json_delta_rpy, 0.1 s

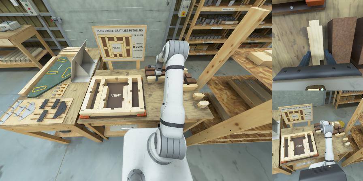R 677 -86 48, 0 0 -100, 100 0 0, 48. Base. Head -2 52. Camera -1 147 718, 62 -2 -79, -4 -100 0

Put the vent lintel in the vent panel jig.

{"arm": {"grip": 0.24}}
